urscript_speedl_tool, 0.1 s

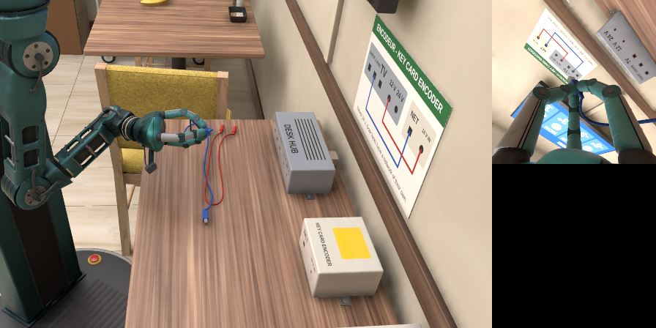R -65 670 955, 100 -8 -3, 5 23 97, 5, tips 0 -5 150, 12 7 152, -12 7 152. Base. Camera 855, 4 62 78, 100 -7 0

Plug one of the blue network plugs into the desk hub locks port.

speedl(in_tool([-0.075, 0.034, -0.004, -0.20, -0.55, 0.31]), a=5)
rq_move(238)
set_thumb([0.000, 0.000, 0.000])
set_index([0.000, 0.000, 0.000])
set_middle([0.000, 0.000, 0.000])
set_base([0.000, 0.000, 0.00])
